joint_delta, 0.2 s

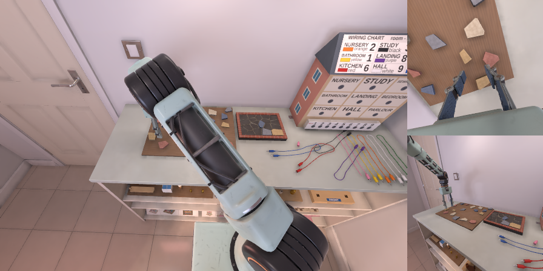R joints -47 58 -20 69 20 57 122, 536 361 68, 0 -2 -100, -99 13 0, 56. Torso joints 436. Base. Camera -4 137 706, 62 2 -78, 3 -100 0

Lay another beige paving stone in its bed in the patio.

R478542501427505522547501 B500500500
